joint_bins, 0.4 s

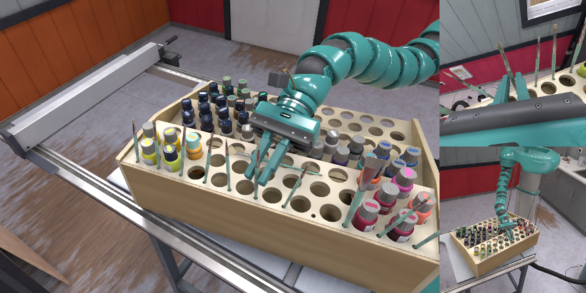R joints -14 21 -10 14 21 -21 -29, 797 306 220, 51 77 -39, 83 -55 0, 15. Torso joints 713. Camera 827 628 609, 6 -71 -70, -100 -3 -6

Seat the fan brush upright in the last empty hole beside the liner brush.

129 126 128 133 128 123 133 34 128
